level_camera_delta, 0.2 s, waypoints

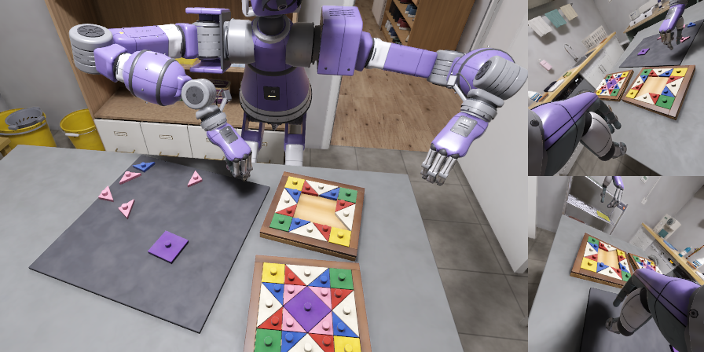R -63 572 641, 0 100 -1, 73 -1 -68, 13, tips 14 27 125, 15 67 126, 6 44 74, -10 40 66. L 383 488 554, 0 100 0, 73 1 68, 25, tips 15 -27 124, 21 -67 125, 4 -67 125, -12 -67 122. Base. Camera 638, 0 67 74, 100 -1 0

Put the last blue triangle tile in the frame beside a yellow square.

R449501509501494501499t500501500i500500500m500500500r500500500 L500500500500500500499t500500500i500500499m500501500r500500500 B500500500
